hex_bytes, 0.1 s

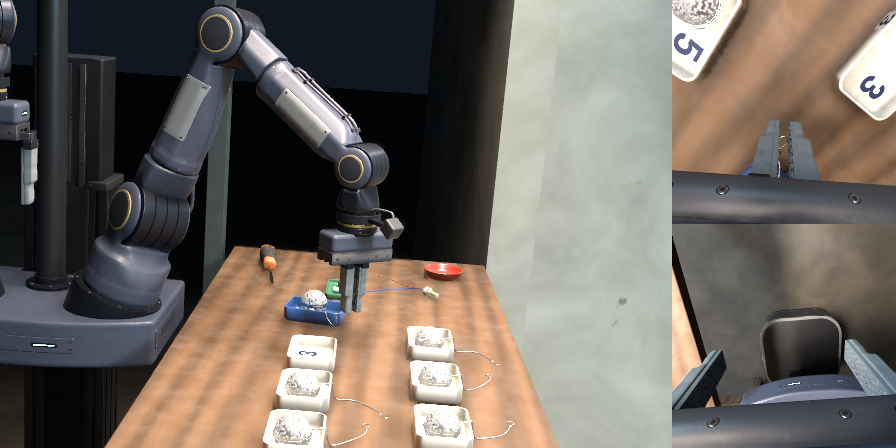R -448 256 1227, 0 100 0, -100 0 5, 110. L 55 447 1455, 0 100 0, -86 0 -51, 8. Camera 509, 1 21 98, 100 -7 0

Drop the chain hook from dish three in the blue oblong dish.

80080080080080080000075C7BF74D802805656F2C
